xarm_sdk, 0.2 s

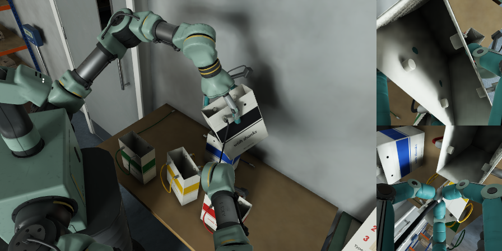R 521 -73 1092, 30 46 -83, -90 -15 -41, 12, tips 0 -15 133, 11 7 133, -12 7 133. L 566 -2 1338, 42 -21 -89, -1 -97 22, 68, tips 0 48 146, 35 -21 146, -29 -21 145. Base. Camera 224 -480 1801, 29 67 -68, 94 -35 6
right.set_servo_cartesian([520.7, -73.3, 1092.0, -153.8, 21.7, -70.1])
right.set_gripper_position(73)
right.move_thumb(0.0, -15.0, 133.0)
right.move_index(11.4, 6.6, 132.8)
right.move_middle(-12.4, 7.2, 132.6)
left.set_servo_cartesian([565.5, -1.6, 1337.5, 165.9, -24.1, 5.2])
left.set_gripper_position(404)
left.move_thumb(0.0, 48.5, 146.3)
left.move_index(35.4, -20.6, 145.8)
left.move_middle(-28.7, -21.5, 144.9)
base.move(0.0, 0.0, 0.0)

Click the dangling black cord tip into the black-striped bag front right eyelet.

right.set_servo_cartesian([521.1, -73.2, 1092.7, -153.9, 21.7, -70.2])
right.set_gripper_position(0)
right.move_thumb(0.0, -11.6, 133.0)
right.move_index(6.9, 3.6, 132.9)
right.move_middle(-10.4, 5.7, 132.7)
left.set_servo_cartesian([565.7, -1.3, 1337.7, 165.9, -24.1, 5.2])
left.set_gripper_position(316)
left.move_thumb(0.0, 36.0, 145.0)
left.move_index(33.1, -11.6, 144.8)
left.move_middle(-27.5, -15.1, 144.0)
base.move(0.1, -0.2, 0.0)
